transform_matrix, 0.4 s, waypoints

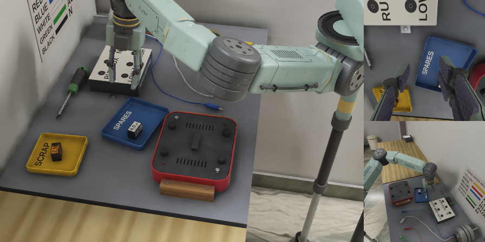R 721 -116 112, 11 11 -99, -96 27 -8, 46. Base. Camera 659 885 886, -6 -73 -68, -100 8 0
matrix: -0.261 -0.959 0.113 0.721 -0.956 0.273 0.110 -0.116 -0.136 -0.080 -0.987 0.112; gripper: 0.046
base: 0.000 0.000 0.000

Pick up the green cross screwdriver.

matrix: -0.248 -0.947 0.204 0.831 -0.941 0.286 0.183 -0.241 -0.232 -0.147 -0.962 0.103
